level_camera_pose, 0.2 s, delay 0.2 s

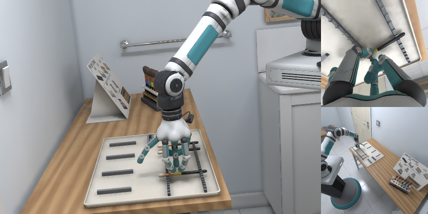R -2 522 1249, 0 100 0, 2 0 -100, 20, tips 0 -17 146, -20 7 93, 11 15 147, -11 15 147, -109 -35 131. Base. Camera 571, -3 26 97, 100 10 0
R499631562500600500502500400020t500500500i500500500m500500500r500500500l500500500 B500500500

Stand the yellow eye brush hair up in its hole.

R499636562500600500502500400020r499501501l499500499
